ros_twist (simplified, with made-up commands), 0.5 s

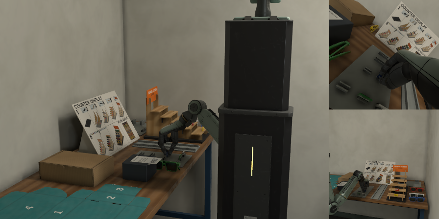R 195 435 33, 0 8 -100, 2 100 8, 0, tips 19 46 148, 30 64 149, 8 64 149, -13 49 75. Base. Camera -1645 -138 656, 93 30 -21, 30 -95 -1

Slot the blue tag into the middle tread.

twist: {linear: {x: 0.071, y: -0.004, z: 0.060}, angular: {x: 0.00, y: 0.00, z: 0.00}}
gripper: {position: 0.000}
thumb: {thumb_x: 0.000, thumb_y: 0.012, thumb_z: -0.006}
index: {index_x: -0.001, index_y: -0.006, index_z: -0.003}
middle: {middle_x: -0.001, middle_y: -0.009, middle_z: -0.004}
ring: {ring_x: 0.000, ring_y: 0.000, ring_z: -0.006}
cmd_vel: {linear: {x: 0.000, y: 0.000}, angular: {z: 0.000}}
